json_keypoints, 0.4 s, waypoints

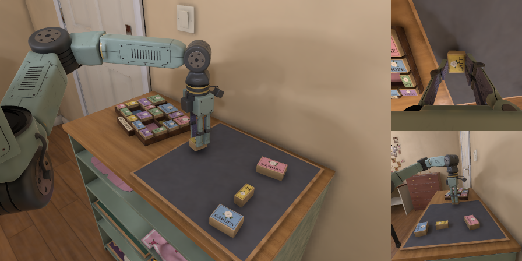R 676 -111 61, 0 -1 -100, -46 -89 0, 37. Base. Camera 107 -429 494, 73 42 -53, 50 -87 0
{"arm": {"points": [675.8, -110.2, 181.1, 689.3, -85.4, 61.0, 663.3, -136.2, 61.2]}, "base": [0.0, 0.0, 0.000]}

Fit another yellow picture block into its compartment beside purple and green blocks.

{"arm": {"points": [691.6, -70.4, 218.2, 709.6, -55.0, 98.2, 674.4, -86.5, 98.2]}, "base": [-0.2, 0.0, 0.000]}
